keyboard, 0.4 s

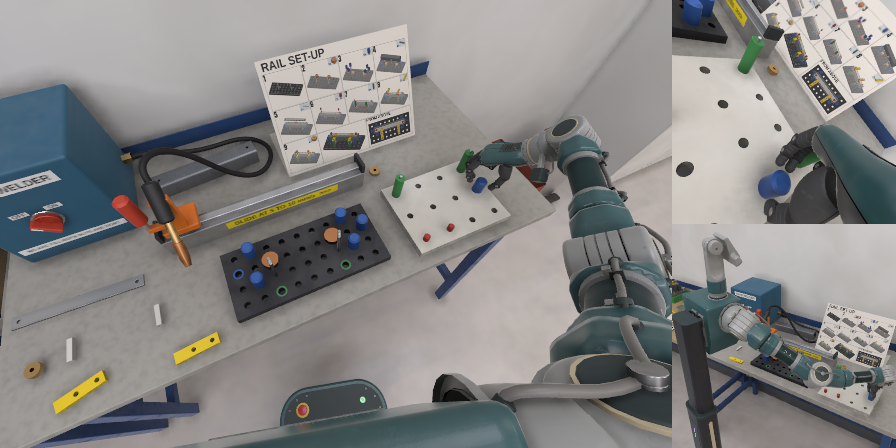R 383 643 510, 1 100 0, -80 1 59, 39, tips 15 20 124, 24 74 125, 7 74 125, -10 40 66, -22 39 60. Base. Head -9 59. Camera 701, 0 86 51, 100 0 0

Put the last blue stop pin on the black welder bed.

> f2 x15 thumb 0 6 0 index 0 -7 0 middle 0 -6 0
